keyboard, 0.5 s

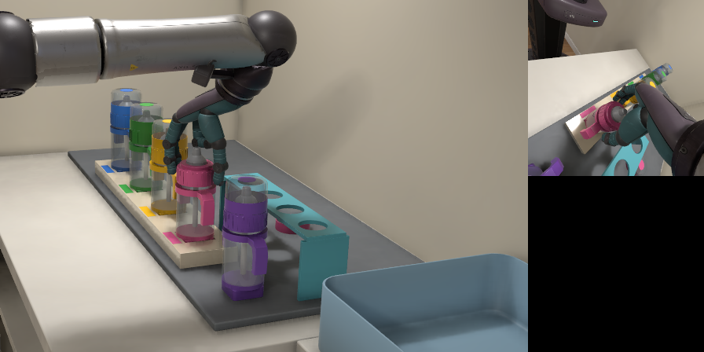R -83 374 1251, 1 100 1, -78 0 62, 69, tips 15 5 124, 24 88 126, 6 89 125, -10 40 66, -22 39 59. Base. Camera 1315, 1 29 96, 100 -4 0

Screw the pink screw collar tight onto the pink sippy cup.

> f1 x2 thumb 0 3 0 index 0 -2 0 middle 1 -3 0
